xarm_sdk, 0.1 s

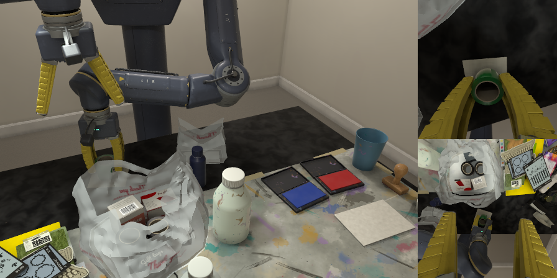R 629 0 292, 0 0 -100, 33 -95 0, 110. L 485 -37 30, 10 1 -100, 12 -99 0, 47. Camera 1212 260 592, -84 -2 -54, -2 100 0
right.set_servo_cartesian([629.2, -0.2, 291.6, -180.0, 0.0, 19.0])
right.set_gripper_position(849)
left.set_servo_cartesian([485.0, -36.5, 29.5, 179.9, -5.5, 6.8])
left.set_gripper_position(363)

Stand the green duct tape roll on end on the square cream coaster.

right.set_servo_cartesian([629.2, -0.2, 291.7, -180.0, 0.0, 19.0])
left.set_servo_cartesian([484.8, -36.2, 27.7, 179.9, -5.7, 6.8])
left.set_gripper_position(288)
